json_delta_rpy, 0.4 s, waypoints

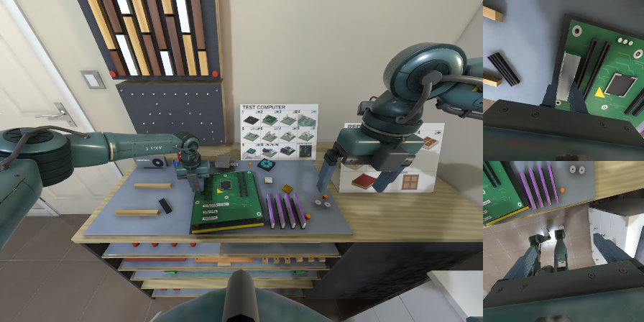R 349 -228 309, 0 0 -100, 0 -100 0, 110. L 555 171 78, 0 0 -100, 12 -99 0, 21. Base. Head 0 38. Camera 116 0 554, 79 0 -61, 0 -100 0

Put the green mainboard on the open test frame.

{"right": {"position": {"x": -0.4, "y": -0.1, "z": 0.2}}, "left": {"position": {"x": 0.4, "y": -0.8, "z": -15.7}, "rotation": {"roll": -0.7, "pitch": -0.1, "yaw": 0.0}, "grip": 0.00}, "base": {"forward": -0.2, "left": 0.2, "turn_left": 0.0}}
